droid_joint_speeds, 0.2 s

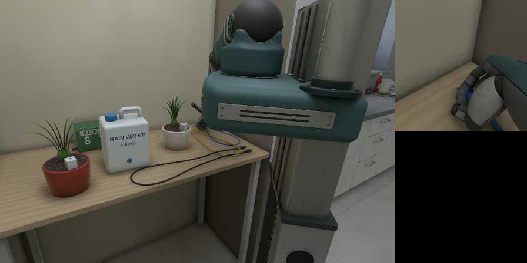R joints 75 99 43 -12 49, 284 -720 8, 53 -24 -81, -38 -92 2, 0, tips 18 39 105, 20 49 105, 6 46 60. Torso joints 826. Base. Camera 90 574 466, 14 -93 -35, -99 -17 4

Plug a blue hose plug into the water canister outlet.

[0.00, 0.03, -0.06, 0.04, 0.00, 1.00, -0.001, -0.036, 0.016, -0.005, 0.033, 0.016, 0.000, -0.005, 0.006, 0.002, 0.000, 0.000, 0.00]
